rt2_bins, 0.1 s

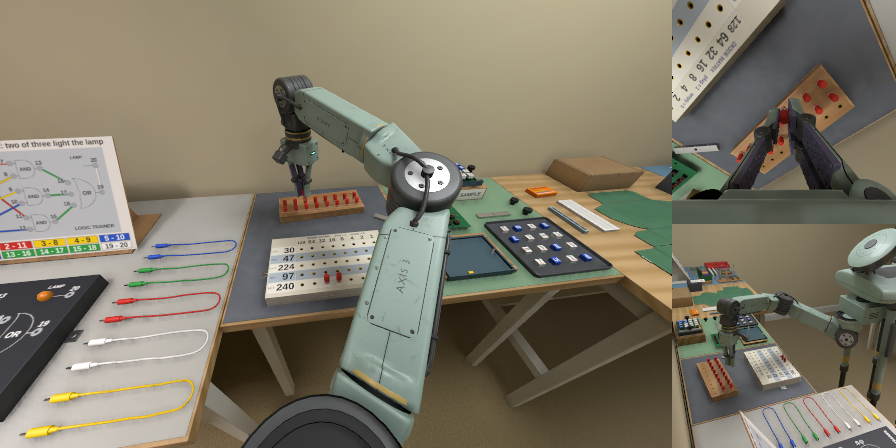R 815 -1 119, 1 0 -100, 67 74 1, 10. Base. Head -8 40. Camera 240 -12 461, 76 -11 -64, -14 -99 0

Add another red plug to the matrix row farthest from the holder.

0 110 127 128 128 128 128 254 128 128 128 128 128
